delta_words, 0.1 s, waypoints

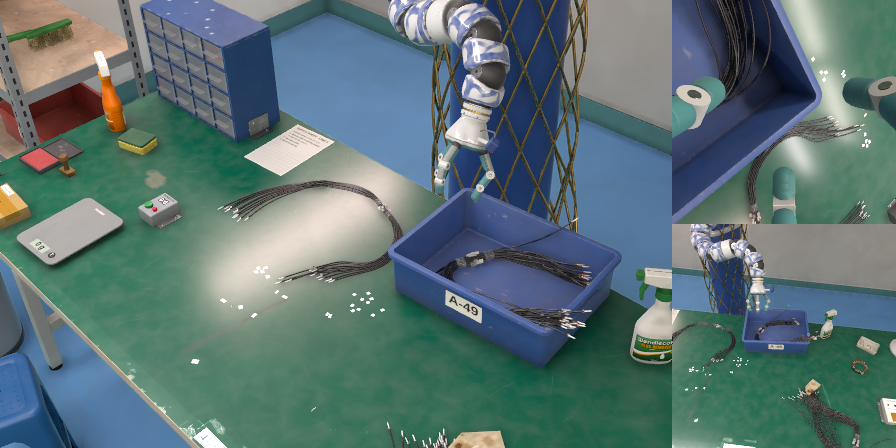R 174 1106 1507, -33 85 -41, -94 -26 22, 85, tips 0 -51 147, 44 25 146, -43 25 147. Camera 1364, -4 62 78, 100 6 0

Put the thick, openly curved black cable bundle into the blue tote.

R right 4 up 6 near 7 tipaway 0 close 1t500500500i501500499m500500500
